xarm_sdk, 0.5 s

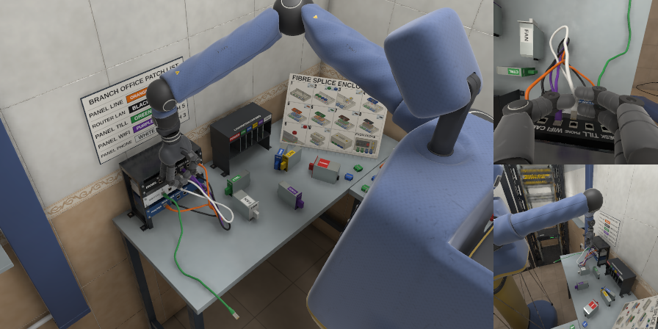R 765 76 195, -8 -9 -99, -3 100 -8, 0, tips 0 -12 158, 15 7 159, -15 13 160. Base. Camera -125 637 1205, 54 -51 -67, -69 -73 1
arm.set_servo_cartesian([765.5, 75.9, 195.4, -175.2, -4.8, -178.8])
arm.set_gripper_position(0)
arm.move_thumb(0.0, -12.3, 158.0)
arm.move_index(15.2, 7.2, 159.3)
arm.move_middle(-15.2, 13.3, 160.4)
base.move(0.0, 0.0, 0.0)

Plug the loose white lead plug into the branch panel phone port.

arm.set_servo_cartesian([775.1, 75.5, 195.6, -175.2, -4.8, -178.8])
arm.move_thumb(0.0, 1.6, 149.0)
arm.move_index(15.2, -2.0, 153.8)
arm.move_middle(-15.2, -0.8, 153.3)
base.move(0.0, -0.1, 0.0)
